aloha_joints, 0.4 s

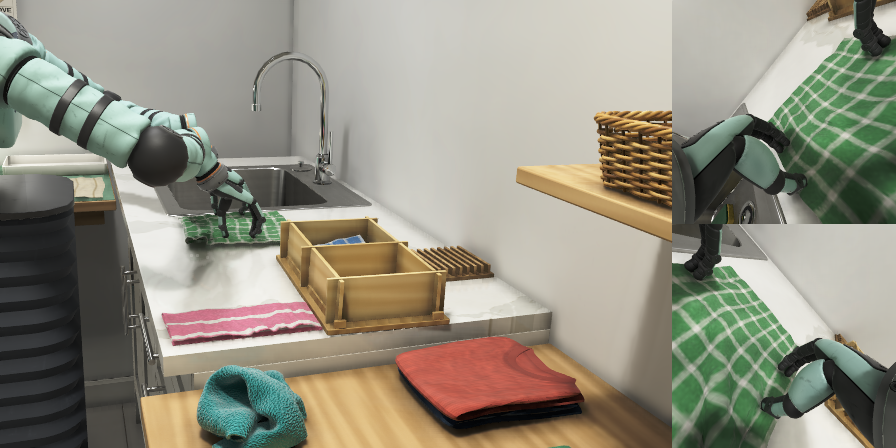R joints 56 32 -72 101 53 -96 114, 473 -55 23, 0 0 -100, 100 -6 0, 41, tips 13 12 104, 18 66 106, 4 67 105. L joints 45 41 -59 103 49 -84 88, 490 123 22, 0 -1 -100, -100 9 0, 42, tips 12 -12 104, 18 -67 105, 3 -66 105. Torso joints 361. Base. Camera 167 -1450 443, 33 90 -27, 94 -34 3
[0.789, 0.712, -1.025, 1.793, 0.863, -1.465, 1.542, 0.52, 0.012, -0.012, 0.104, 0.018, -0.067, 0.105, 0.003, -0.066, 0.105, 0.981, 0.563, -1.255, 1.754, 0.926, -1.682, 1.995, 0.51, 0.013, 0.012, 0.104, 0.018, 0.066, 0.106, 0.004, 0.067, 0.105, 0.361, 0.000, 0.000, 0.000]

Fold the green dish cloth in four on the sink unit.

[0.773, 0.702, -1.033, 1.770, 0.828, -1.433, 1.532, 0.52, 0.012, -0.012, 0.104, 0.018, -0.067, 0.105, 0.003, -0.066, 0.105, 0.966, 0.553, -1.266, 1.732, 0.893, -1.653, 1.987, 0.51, 0.013, 0.012, 0.104, 0.018, 0.066, 0.106, 0.004, 0.067, 0.105, 0.361, 0.000, 0.000, 0.000]
